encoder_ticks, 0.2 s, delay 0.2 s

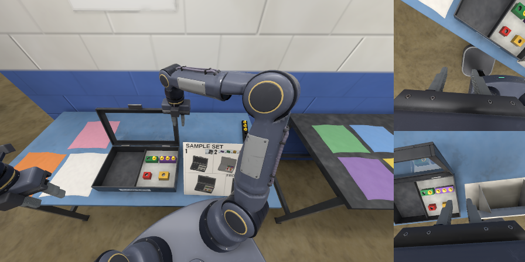R joints -16 25 5 84 -21 79 54, 472 -131 312, 0 1 -100, -46 -89 -1, 28. L joints 16 -9 10 107 -18 80 -3, 316 322 332, 0 0 -100, 1 -100 0, 50. Torso joints 589. Base. Head -24 49. Camera 43 -31 750, 60 -27 -75, -41 -91 0
1861,2327,2105,3005,1810,2950,2663,28,2234,1942,2157,3266,1838,2960,2009,50,589,0,0,2048,1774,2603

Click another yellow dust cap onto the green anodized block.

1955,2256,2068,3026,1815,2956,2539,28,2234,1943,2157,3266,1837,2960,2010,50,589,0,0,2048,1774,2603
